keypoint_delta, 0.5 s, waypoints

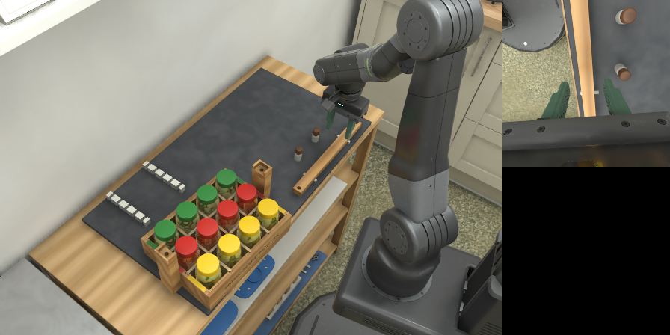R 261 950 939, 0 100 0, -80 0 60, 46. Base. Camera 1056, 2 77 64, 100 -3 0

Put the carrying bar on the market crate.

R481567474499501500499500500 B500500500
